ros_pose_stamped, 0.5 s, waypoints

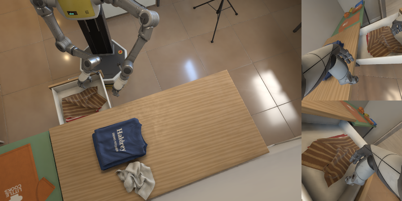R 525 -32 773, 0 -1 -100, 62 -79 1, 54, tips 13 16 134, 25 85 135, 6 86 135, -11 86 132. L 656 246 919, 0 0 -100, -72 69 0, 55, tips 13 -15 134, 25 -86 135, 6 -86 135, -11 -87 131. Base. Camera 1297 431 2459, -33 3 -94, 8 100 0
right_pose: {position: {x: 0.5251, y: -0.0324, z: 0.7728}, orientation: {x: 0.945, y: 0.327, z: 0.001, w: 0.003}}
right_gripper: {position: 0.0538}
right_thumb: {thumb_x: 0.0128, thumb_y: 0.0155, thumb_z: 0.1343}
right_index: {index_x: 0.0247, index_y: 0.0853, index_z: 0.1354}
right_middle: {middle_x: 0.0065, middle_y: 0.0859, middle_z: 0.1352}
right_ring: {ring_x: -0.0112, ring_y: 0.0860, ring_z: 0.1316}
left_pose: {position: {x: 0.6556, y: 0.2462, z: 0.9191}, orientation: {x: -0.393, y: 0.920, z: -0.002, w: 0.000}}
left_gripper: {position: 0.0547}
left_thumb: {thumb_x: 0.0128, thumb_y: -0.0153, thumb_z: 0.1342}
left_index: {index_x: 0.0246, index_y: -0.0859, index_z: 0.1355}
left_middle: {middle_x: 0.0064, middle_y: -0.0865, middle_z: 0.1353}
left_ring: {ring_x: -0.0108, ring_y: -0.0874, ring_z: 0.1311}
base: {forward: 0.0000, left: 0.0000, turn_left: 0.000}

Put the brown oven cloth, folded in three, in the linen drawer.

right_pose: {position: {x: 0.5215, y: -0.0020, z: 0.7428}, orientation: {x: 0.976, y: 0.216, z: 0.000, w: 0.003}}
right_gripper: {position: 0.0540}
right_thumb: {thumb_x: 0.0128, thumb_y: 0.0152, thumb_z: 0.1342}
right_index: {index_x: 0.0247, index_y: 0.0851, index_z: 0.1354}
right_middle: {middle_x: 0.0067, middle_y: 0.0861, middle_z: 0.1352}
right_ring: {ring_x: -0.0117, ring_y: 0.0867, ring_z: 0.1316}
left_pose: {position: {x: 0.6602, y: 0.2538, z: 0.9211}, orientation: {x: -0.383, y: 0.924, z: 0.001, w: 0.000}}
left_gripper: {position: 0.0567}
left_thumb: {thumb_x: 0.0123, thumb_y: -0.0146, thumb_z: 0.1341}
left_index: {index_x: 0.0246, index_y: -0.0857, index_z: 0.1354}
left_middle: {middle_x: 0.0064, middle_y: -0.0868, middle_z: 0.1352}
left_ring: {ring_x: -0.0109, ring_y: -0.0872, ring_z: 0.1311}
base: {forward: -0.0001, left: 0.0005, turn_left: -0.001}
